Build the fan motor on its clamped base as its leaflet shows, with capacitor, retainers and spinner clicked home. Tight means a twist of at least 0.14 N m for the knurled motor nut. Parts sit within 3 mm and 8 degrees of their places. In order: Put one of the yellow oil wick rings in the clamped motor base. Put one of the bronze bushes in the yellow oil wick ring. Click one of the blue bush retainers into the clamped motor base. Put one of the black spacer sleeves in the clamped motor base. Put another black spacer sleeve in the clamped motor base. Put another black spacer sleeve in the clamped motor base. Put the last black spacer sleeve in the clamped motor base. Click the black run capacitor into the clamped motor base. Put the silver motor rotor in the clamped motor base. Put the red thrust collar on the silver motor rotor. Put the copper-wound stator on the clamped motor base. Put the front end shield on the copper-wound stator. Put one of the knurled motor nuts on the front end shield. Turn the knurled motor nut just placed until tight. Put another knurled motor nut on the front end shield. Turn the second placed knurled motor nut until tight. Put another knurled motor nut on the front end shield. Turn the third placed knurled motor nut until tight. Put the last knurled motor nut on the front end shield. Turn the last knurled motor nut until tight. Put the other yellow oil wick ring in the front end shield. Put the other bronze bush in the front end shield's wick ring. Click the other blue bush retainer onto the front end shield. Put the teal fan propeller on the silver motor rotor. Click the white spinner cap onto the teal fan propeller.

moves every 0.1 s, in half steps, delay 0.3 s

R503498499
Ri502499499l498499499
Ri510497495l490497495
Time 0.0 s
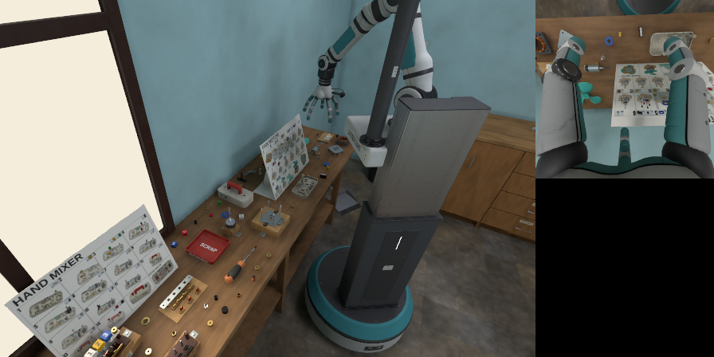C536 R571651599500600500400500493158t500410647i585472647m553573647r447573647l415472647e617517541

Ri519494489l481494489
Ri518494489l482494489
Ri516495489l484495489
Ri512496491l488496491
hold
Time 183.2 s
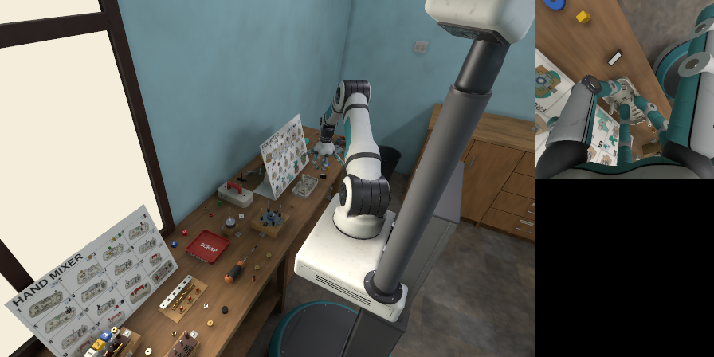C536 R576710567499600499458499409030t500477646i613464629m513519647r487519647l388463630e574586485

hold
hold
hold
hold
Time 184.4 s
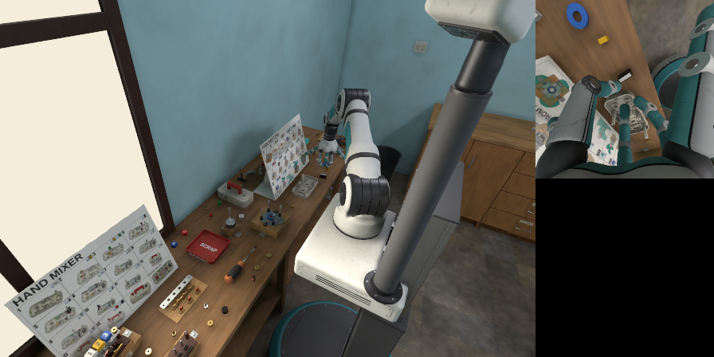C536 R581711574500600500467500406030t500477646i613464629m513519647r487519647l388463630e576593488

R501548498
R499542496
R501534496
R501526498
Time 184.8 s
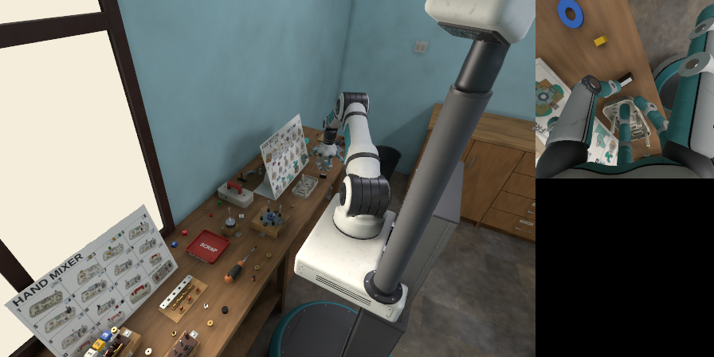C536 R581718574500600500467500406030t500477646i613464629m513519647r487519647l388463630e576597490

R501520498
R501516498
R501512498
hold
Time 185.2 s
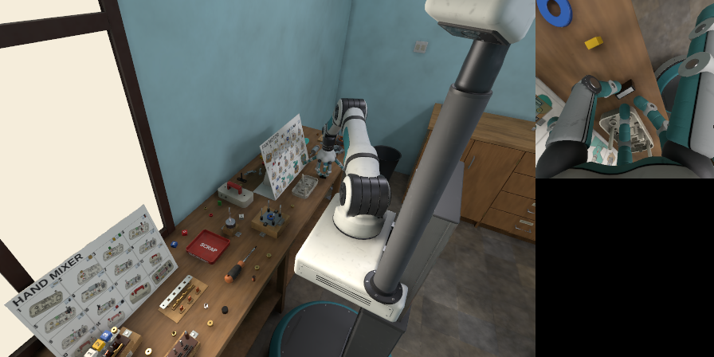C536 R581727574500600500467500406030t500477646i613464629m513519647r487519647l388463630e576603492

hold
R501498498t500501500m499498500r501498500
Rt500505500m497496500r503495500
Rm497496500
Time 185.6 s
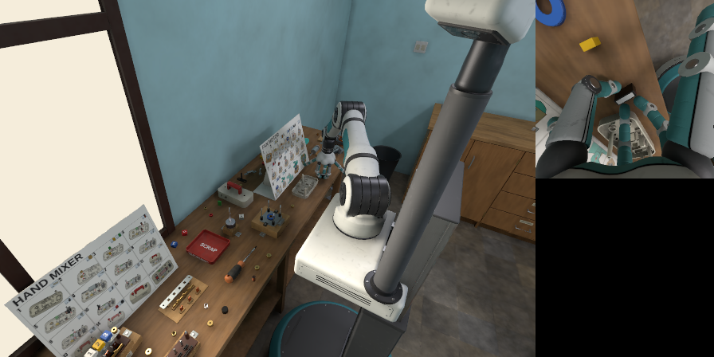C536 R581730574500600500467500406030t500477646i613464629m513519647r487519647l388463630e576605492

Rt500505500m497495499r504495499
Rt500505500m497495499r504495499
Rt500505500m497496500r504496500
Rt500505500m497497500r503496500
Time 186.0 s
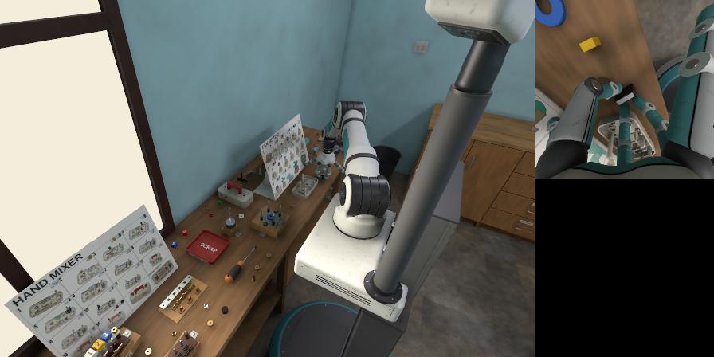C536 R581730574500600500467500406022t500481646i613464629m511516647r489515647l388463630e576606492

Rt500500499m497496500r503496500
Rt500502498m499498498r501497498
Rt500506496i497501503m498496497r503495496l502501502
Ri494502505r502497497l506502505
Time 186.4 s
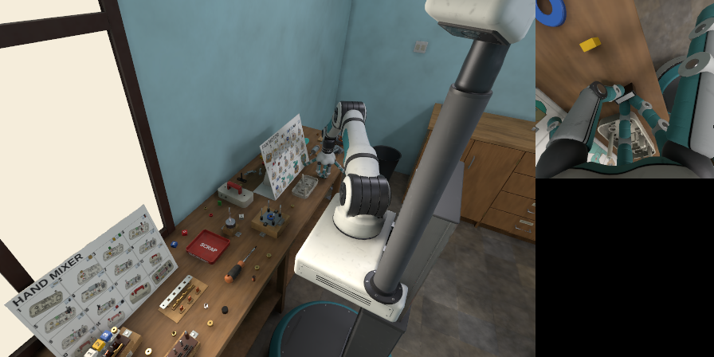C536 R581730574500600500467500406012t500486647i613464629m509512647r492511647l388463630e576606492

Ri492502506l507503506
Ri494502505l506502505
Ri494502505r502496498l506502505
Ri494502504l506502505
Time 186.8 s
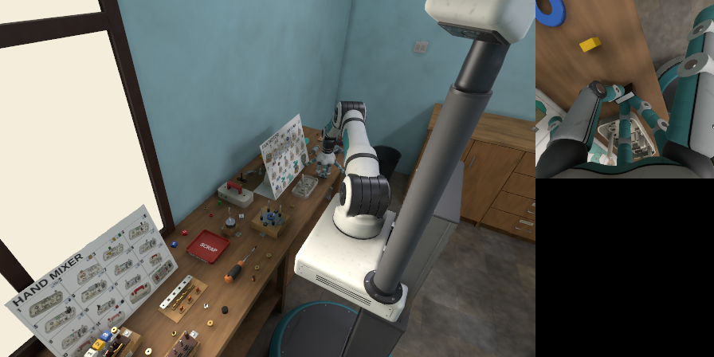C536 R581730574500600500467500406010t500486646i610464632m508511646r493510646l390464632e576606492

R499496497
R499488497i496501502l501500500
R501480498i495502503
R501474496i494502503m499497499
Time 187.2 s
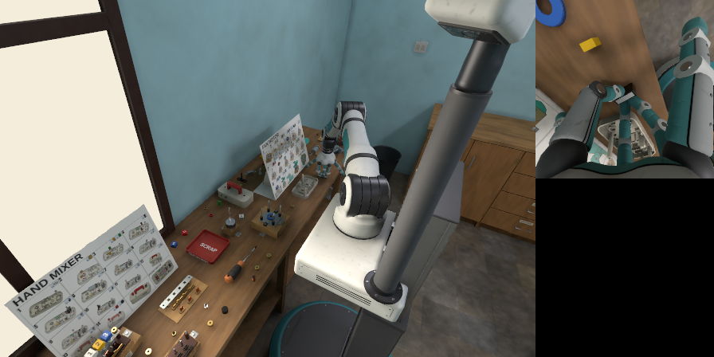C536 R581730574500600500467500406010t500486646i602467638m508511646r493510647l397467638e576606492

R501472496
R501462498
R501454498
R499438496
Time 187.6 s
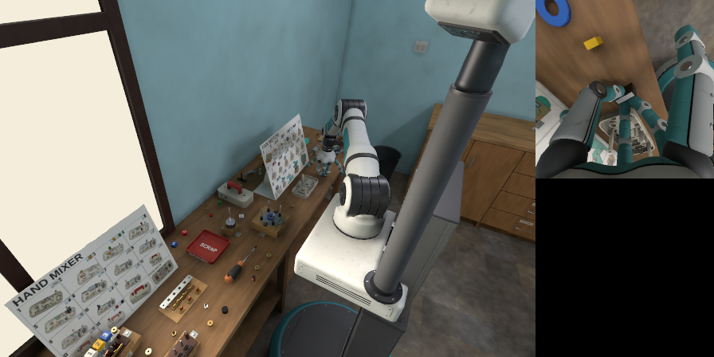C536 R581727573500600500467500406010t500486646i596469642m508511646r493510647l402468641e576603492

R498426493500506500500
R491426484500530500500
R484436471498556499500
R476452460498570499500t500505498m499496498r501495498
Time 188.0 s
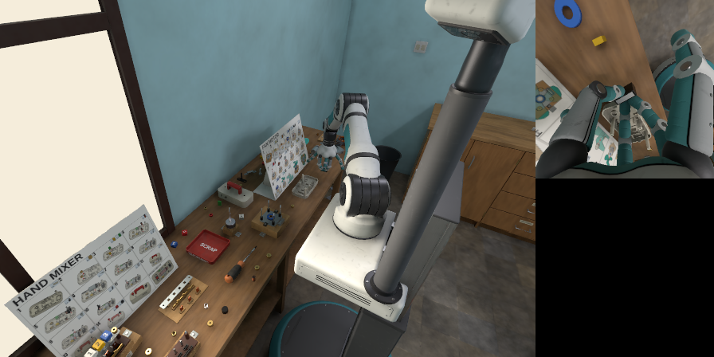C536 R581717573500600500467500406011t500486646i593470643m508511646r493510647l403468642e576596489

R469468449500572500500
R465480441500572500500
R463486441499574502500
R463490441499574502500
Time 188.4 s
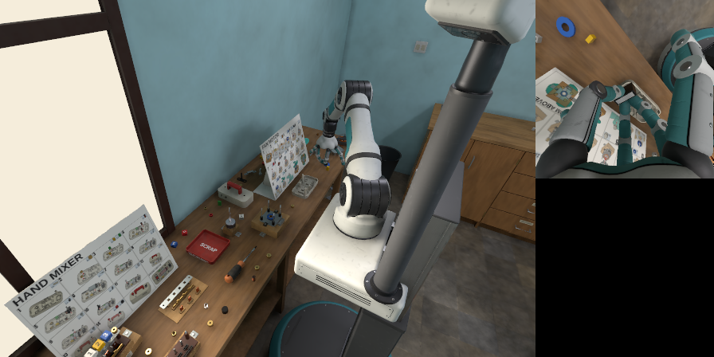C536 R577703568500600500435500424010t500486646i593470643m508511646r493510647l403468642e574583483

R465492441498574499500
R466492444498574499500
R466490446500574500500
R468490445500574500500
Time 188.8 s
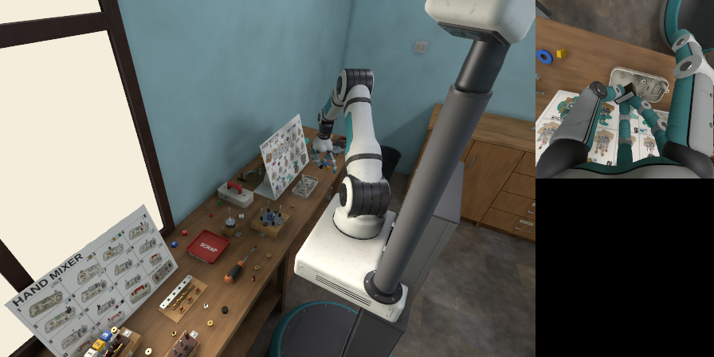C536 R569700555500600500404500471010t500486647i593470643m508511646r493510647l403468642e570572476

R470492447499574502500
R469492449499574502500
R469492449500574500500
R469492449500574500500
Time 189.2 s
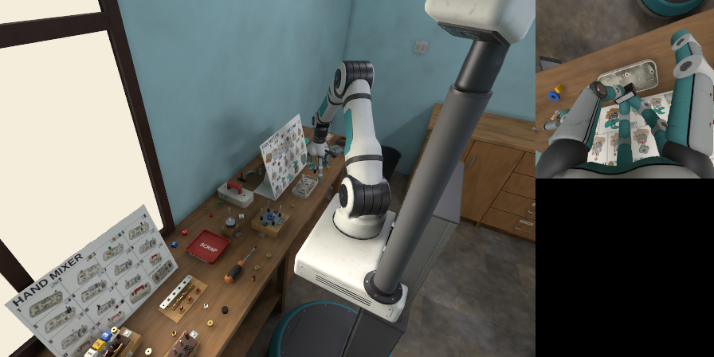C536 R561698543500600500404500528010t500486647i593470643m508511646r493510647l403468642e566565470

R471492450497574501500
R471492450497574501500
R471492450500574500500
R471492450500574500500
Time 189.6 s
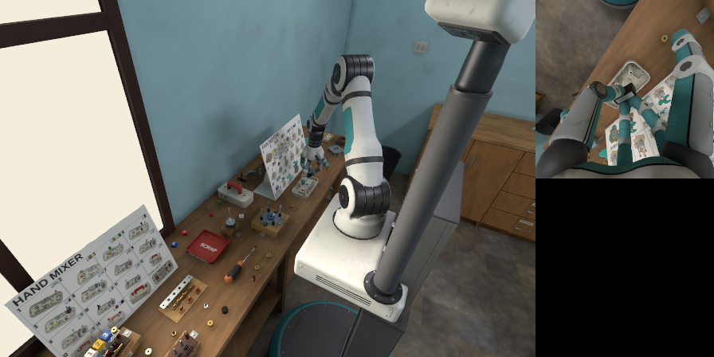C536 R554697532500600501435500576010t500486647i593470643m508511646r493510647l403468642e563559464

R471492450500574500500
R471492450500574500500
R471492450499574502500
R471492450499574502500
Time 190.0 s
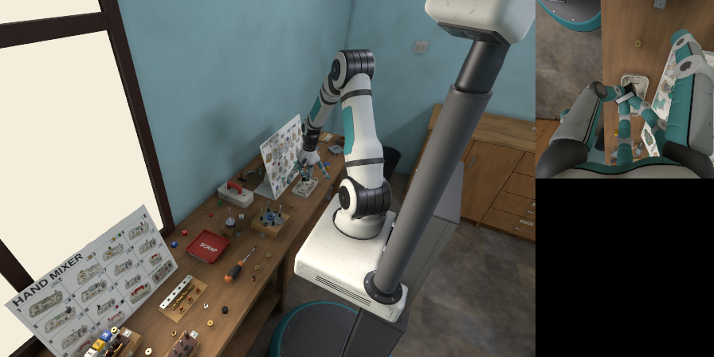C536 R547696522500600500486500599010t500486647i593470643m508511646r493510647l403468642e560555457

R469492449500574500500
R468492447500574500500
R468492447499574502500
R468492447499574502500
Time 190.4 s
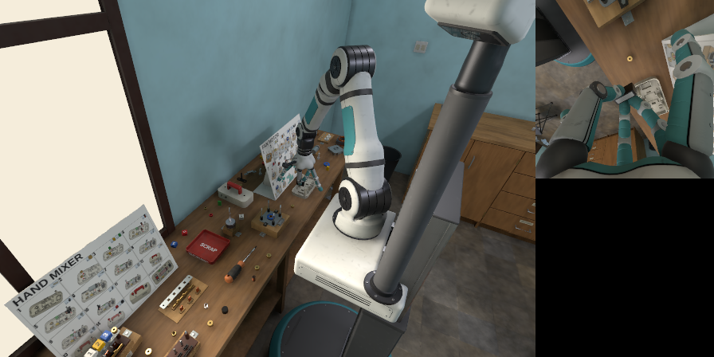C536 R540694511500600500542500591010t500486647i593470643m508511646r493510647l403468642e558551451

R466492444500574500500
R465492441500574500500t500506497m500496498r501495497
R465492441499574502500
R465496441497574501500
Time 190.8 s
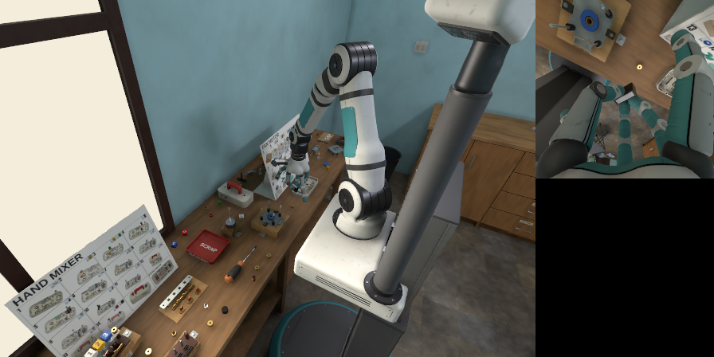C536 R533693499500600500585500553010t500486647i593470643m508511646r493510647l403468642e555548443

R465500441497574501500
R467516448500574500500
R474534457500568500500
R484556471499544502500
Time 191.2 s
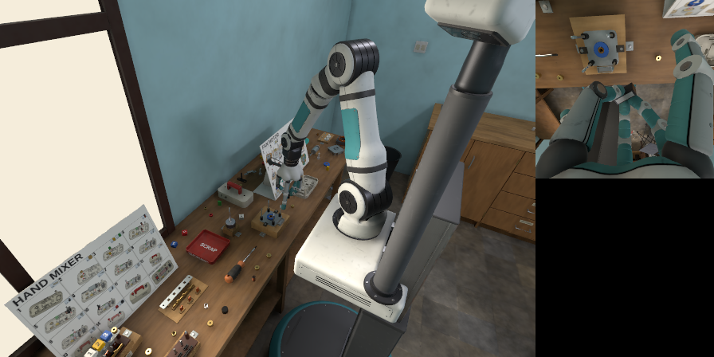C536 R525692486500600500600500499010t500486647i593470643m508510646r493510646l403468642e553545436

R493570485499520502500
R498566495
R501556498
R503544499
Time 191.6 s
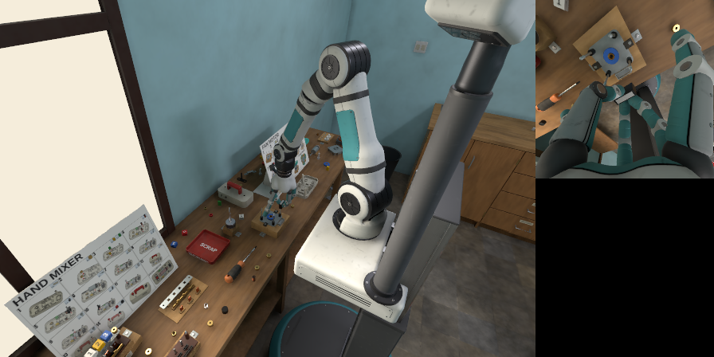C536 R518699476500600500589500453010t500486647i593470643m508510646r493510646l403468642e547547438

R502532501
R502516501
hold
hold
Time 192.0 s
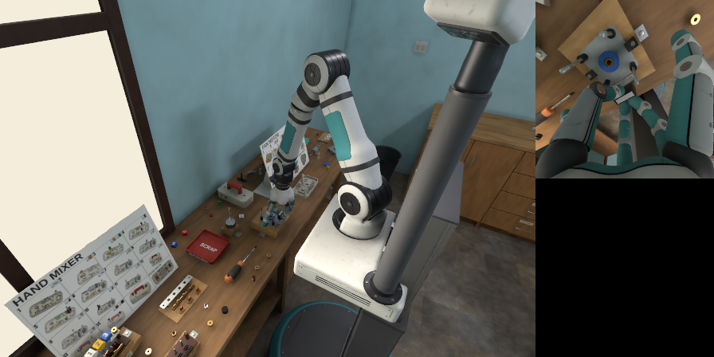C536 R518712476500600500587500451010t500486647i593470643m508510646r493510646l403468642e540554447

hold
hold
R502500501
R504500501
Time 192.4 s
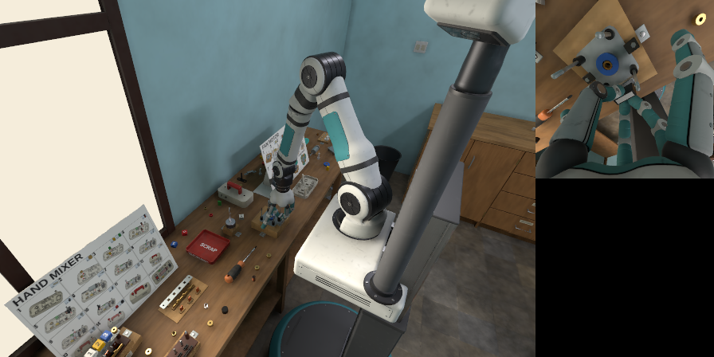C536 R518715476500600500587500451010t500486647i593470643m508510646r493510646l403468642e538556449

Rm500497499r500495498
hold
hold
R503500499502500501500t500513492i503499499m496492495r504490494l494498496
R503502499503500503500t500523485m491484489r510483488
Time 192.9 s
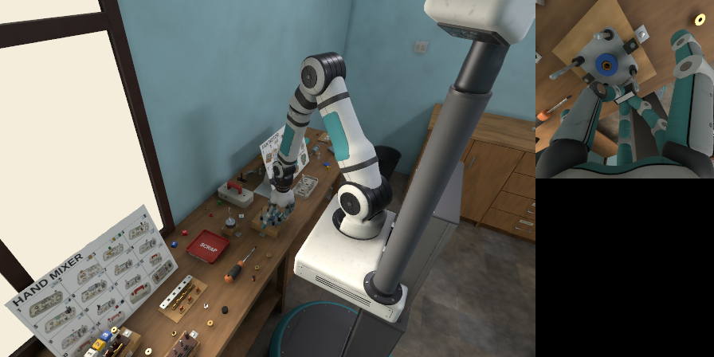C536 R518715476500600500587500451010t500486647i593470643m508510646r493510646l403468642e538556449

R503506499t500529478i500499500m487479483r514478482l496499497
R503510499t500529478i496501502r513478482l499500499
R502510501i495502502l501501501
R502508501i496502502l504501502
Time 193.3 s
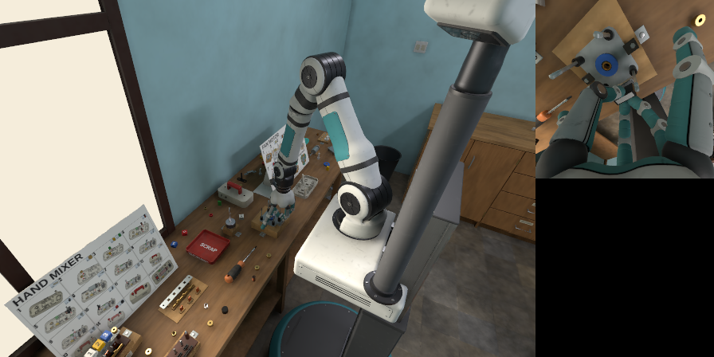C536 R518715476499600501587502451008t500487646i596469642m507510645r494509646l398467639e538556449

R502508501
R503508499
R502512501i499500501l505502503
R502514501i499500501l506502503
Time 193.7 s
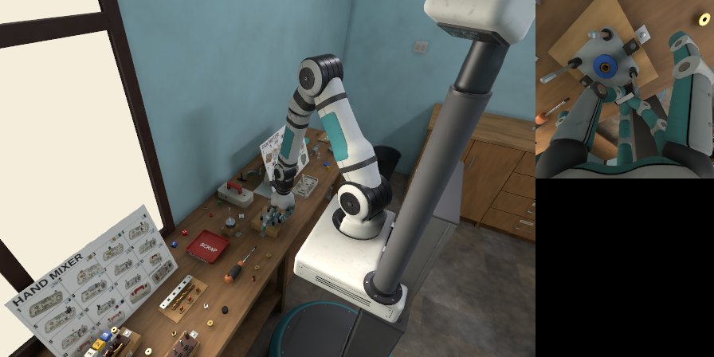C536 R518718476499600501587502451007t500488645i591471644m506510645r494509646l401468640e537558451

R504516501
R504516501
R502512501m489479484l503501501
R502508501t500527479m486480483r515479482
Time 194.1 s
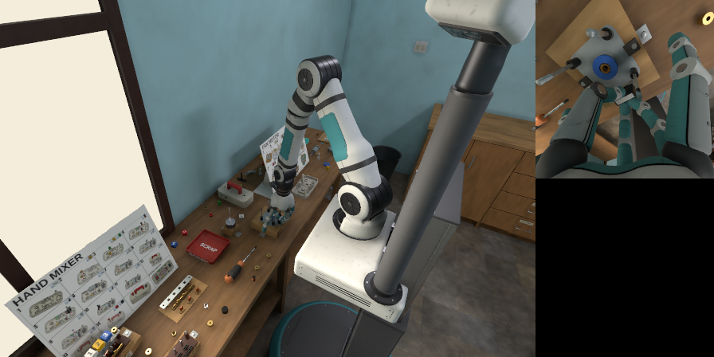C536 R518719476498600501587502451007t500488645i590471645m506510645r494509645l407470643e536559452

R502502501
R502498501
R502498501
hold
hold
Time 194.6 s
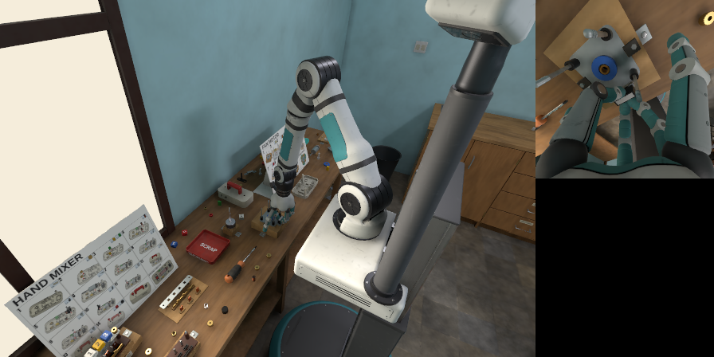C536 R518720476498600501587502451007t500488645i590471645m506510645r494509645l411471645e536559453

Rt500515491m493489492r508488492
Rt500499500m500499500r500499500
Rm500501500r500501500
hold
Rt500500499m500500499r500500499
Rt500499499i502500499m501500499r499501499l498500499
Rt500497499m502502499r498502499
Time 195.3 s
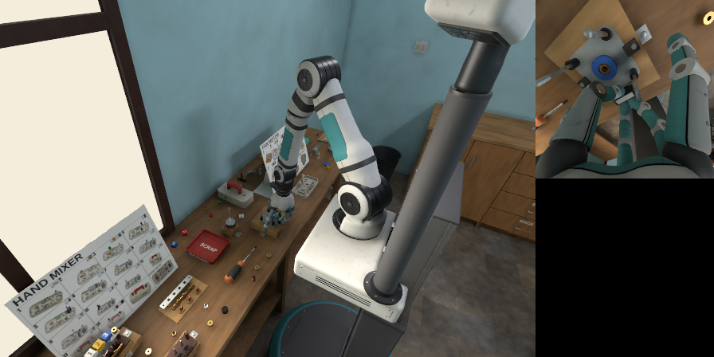C536 R518719476499600501587502451011t500486646i590471645m507511646r493511646l411471645e536559452

Rt500497500m502502500r498502500
R503498499t500499500m502502500r498502500
Rt500500501i505498497m501501501l495498497
Rt500499501i512495492m501501501r499502501l489496494
Ri515495490m501501501r499501501l483494490
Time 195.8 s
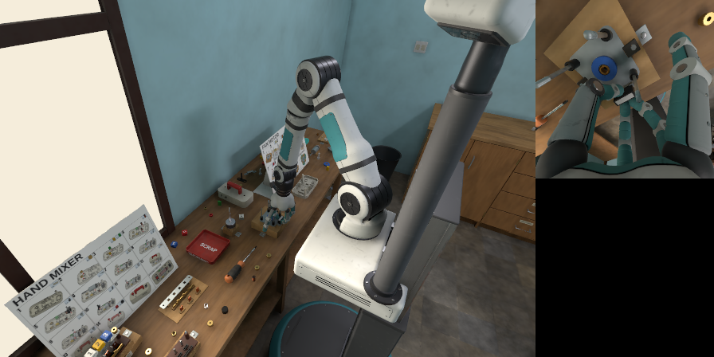C536 R518720476499600501587502451016t500483645i591471644m508513645r491513645l409471644e536559453

Ri515495490m501501501r499501501l486495491
Ri511497492l490497492
Rt500499500i506498495l495498495
R502490501i503499497m501500500l496499496
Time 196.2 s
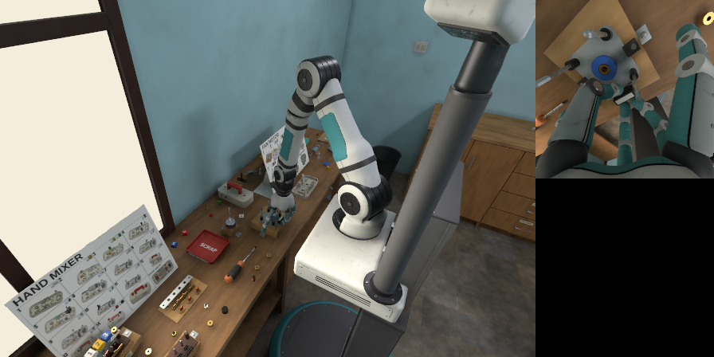C536 R518720476499600501587502451019t500482646i601467638m510515646r490515646l398467638e536559452

R502478501l497499498
R503464499
R503452499l497499497
R498440499500498500500t500496500m502503500r497503500
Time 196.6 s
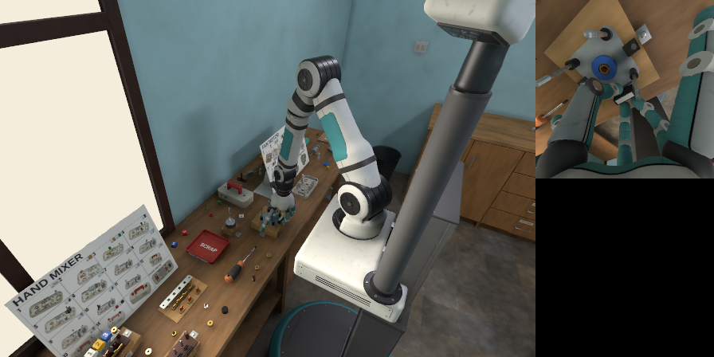C536 R518719476499600501587502451021t500481646i611464630m510515646r490515647l391465633e537559452

R496426499500496500500t500493500m504506500r495506500
R473424497500482500500t500490500m506509500r493509500
R436430495501460498500t500489500m507510500r493510500
R403450492499446497500t500489500m507510500r493510500
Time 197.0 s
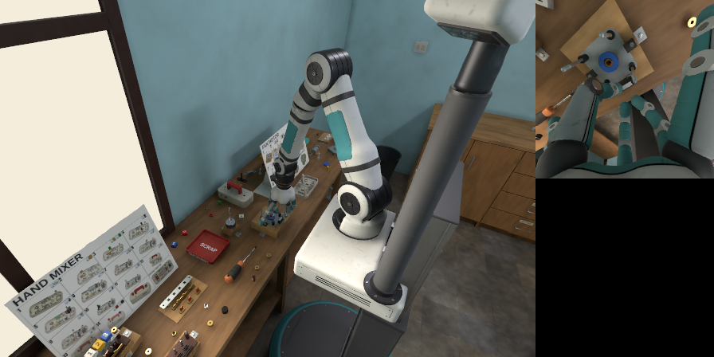C536 R518709476498600501587502452023t500480646i613464629m511516646r489515647l388464630e542552444

R388476489499442497500t500491500m506508500r494508500
R381492491498442499500
R381494491498444499500
R385494490498450499500
